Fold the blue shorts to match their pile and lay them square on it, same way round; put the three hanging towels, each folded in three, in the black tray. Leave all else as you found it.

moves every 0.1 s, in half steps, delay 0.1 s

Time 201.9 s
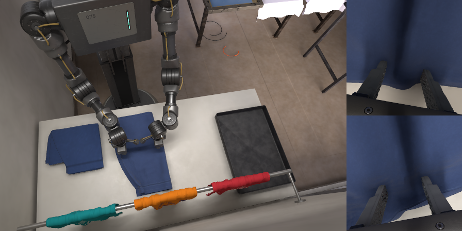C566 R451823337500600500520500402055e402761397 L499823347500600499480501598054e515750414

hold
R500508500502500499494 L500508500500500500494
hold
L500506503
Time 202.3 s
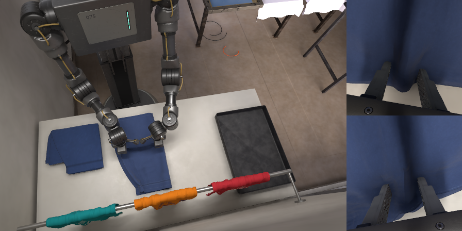C566 R451823337500600500520500402042e402761397 L499823346500600500480500598042e515750413

R500508500500500500493 L500506503503500500494
hold
hold
L501506502500500500500
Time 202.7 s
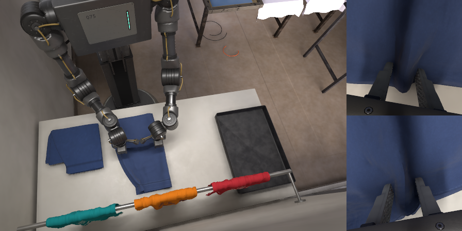C566 R451823337500600500520500402036e403761397 L499823347500600500480500598036e515750413

R498506501501500502494 L501508502500500500494
hold
L500506503
hold
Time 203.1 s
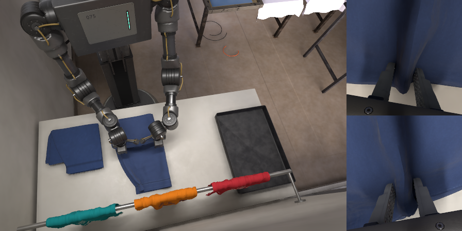C566 R451823337500600500520500402030e403761397 L499823347500600500480501598030e515750413

R500508500500502500493 L500506503500500500493
hold
R498508501
hold
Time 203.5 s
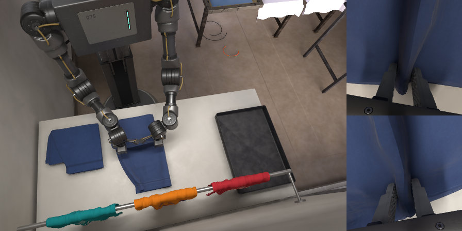C566 R451823337500600500519500402025e403761397 L499823347500600499480501598024e515750414

R498508501500500500493 L501506502503500500494
hold
hold
hold
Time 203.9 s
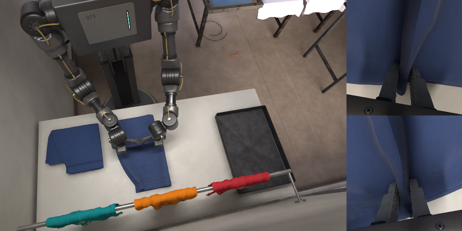C566 R451823337500600499519499402019e402761397 L499823347500600500481500598018e515750413

R497508500501500502493 L500506503500500500493
hold
hold
R497510503
R497510503503500500495 L501508502501500502495
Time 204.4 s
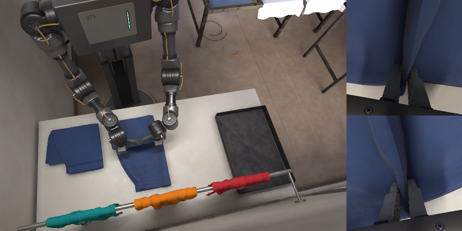C566 R451822337500600499519499402013e402761397 L499823347500600499481501598012e515750414

hold
hold
L500506503502500499500
R498510501500500500495 L500506503502500499495
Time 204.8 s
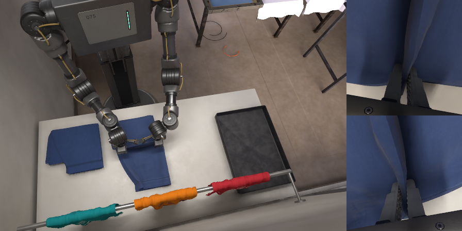C566 R451822337500600500520500402010e403761397 L499823347500600499481500598010e515750414

R498510501500500500495
hold
hold
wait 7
R497502503 L501500502500500500500
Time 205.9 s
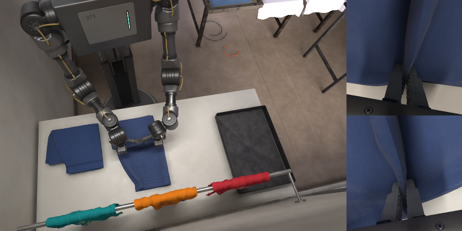C566 R451822337500600499520499402009e402761397 L499823347500600500481500598009e515750414

R498496501500500500500 L500492500497500500500
R497488500497500500500 L500484500
R498478501494500500500 L500478500497500500500
R500472500494500500500 L500472500496500498500
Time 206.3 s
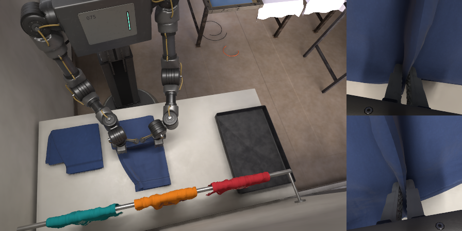C566 R451820337500600498520498402008e401761397 L499821347500600498481502598009e515751415

R500470497494500500500 L500470500493500498500
R500470497493500498500 L500468497493500498500
R500468497493500498500 L500468497494500500500
R500466497493500498500 L500466497494500500500
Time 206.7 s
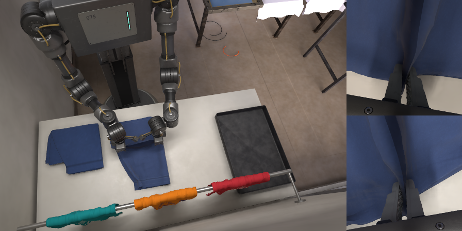C566 R451814337501600494520493402008e398762397 L499814346501600493481507598009e512753417

R500466497493500498500 L500466497493500498500
R500466497490500498500 L499464496490500498500
R500464494489500499500 L500464494489498496500
R501460492487500498500 L502462493487498498500e477512520
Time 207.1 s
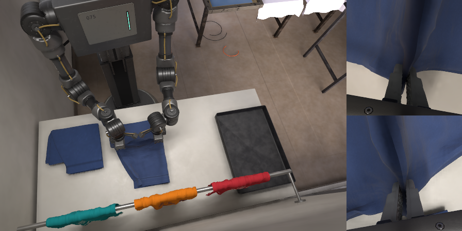C566 R451807336502599487519487403008e395762396 L499807345502599488481513597009e508754419

R501458489486500496500 L501460489486500496500e479510518
R500458487485500497500 L500458487485500497500e488508513
R501456486483500496500 L501454486483500496500
R501454483483500496500 L501454483482500497500
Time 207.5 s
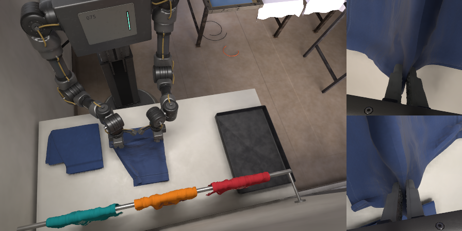C566 R451798334504597477519477405008e390762393 L499798343505597478481523595008e503756422

R501454483482500497500 L501454483480500496500
R503452482482500497500 L501454483480500496500e508506512
R501454480482500497500 L500454482482500497500e508504509
R500456482483500496500 L500454482485500497500e510500502
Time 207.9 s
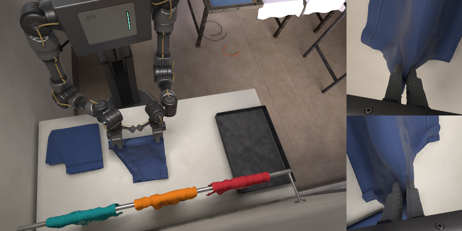C566 R452788330507593465518464408008e384760386 L499788339507593465481536591008e503757424

R500456482483500496500 L500454482483500496500e510498496
R500456482486500496500e480480459 L501456483485500497500e509498495
R500452479485500497500e482478458 L501454480485500497500
R502452477485500497500e486478462 L499452477485500497500
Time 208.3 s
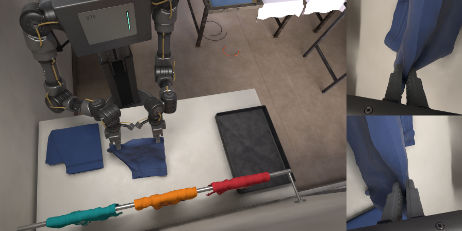C566 R452779326509589455517454413008e379756378 L500779336509589455482546587008e505757423

R500450476485500497500e486478462 L500450476486500496500
R498450476486500496500e489478462 L500448476485500497500
R498448476486500496500e489476462 L499448474485500497500
R498450476486498499500 L499450474486500496500
